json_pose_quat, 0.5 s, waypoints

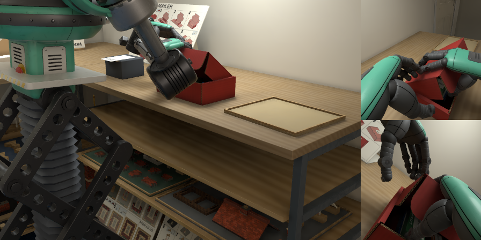R 509 121 916, 56 5 -83, 83 9 56, 96, tips 15 -8 124, 21 103 125, 4 103 125, -12 104 122, -28 103 103. L 514 182 955, -26 -55 -79, -74 64 -20, 68, tips 15 -5 124, 21 -88 125, 4 -88 126, -13 -88 121, -27 -91 109. Base. Camera -433 -971 1205, 62 71 -32, 75 -66 -1
{"right": {"position": [0.509, 0.121, 0.916], "rotation": [0.198, 0.641, 0.710, 0.215], "gripper": 0.096, "thumb": [0.015, -0.008, 0.124], "index": [0.021, 0.103, 0.125], "middle": [0.004, 0.103, 0.125], "ring": [-0.012, 0.104, 0.122], "little": [-0.028, 0.103, 0.103]}, "left": {"position": [0.514, 0.182, 0.955], "rotation": [0.237, 0.366, -0.873, 0.216], "gripper": 0.068, "thumb": [0.015, -0.005, 0.124], "index": [0.021, -0.088, 0.125], "middle": [0.004, -0.088, 0.126], "ring": [-0.013, -0.088, 0.121], "little": [-0.027, -0.091, 0.109]}, "base": [0.000, 0.000, 0.000]}

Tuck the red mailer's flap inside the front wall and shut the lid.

{"right": {"thumb": [0.014, -0.011, 0.123], "index": [0.021, 0.104, 0.125]}, "left": {"position": [0.503, 0.178, 0.955], "rotation": [0.237, 0.366, -0.873, 0.218], "thumb": [0.015, -0.006, 0.125], "little": [-0.028, -0.090, 0.108]}}
